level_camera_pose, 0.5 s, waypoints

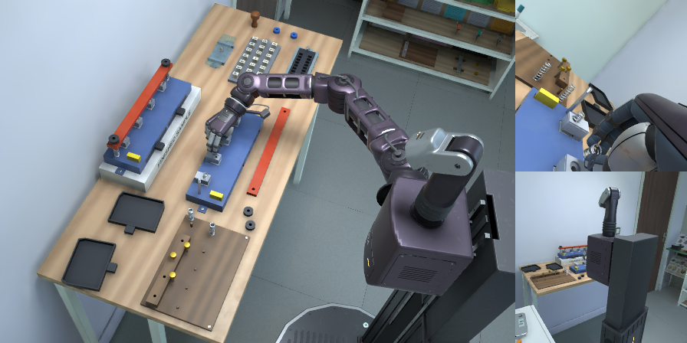R -18 1207 955, -24 92 -31, -56 -40 -73, 5, tips 13 31 104, 20 49 105, 6 47 105, -9 36 47, -18 35 43. Base. Camera 1284, 7 80 59, 100 -8 0
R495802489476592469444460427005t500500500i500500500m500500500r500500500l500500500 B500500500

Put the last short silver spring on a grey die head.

R496804490476592469444461427000t501511496i499493497m499495497l501499501
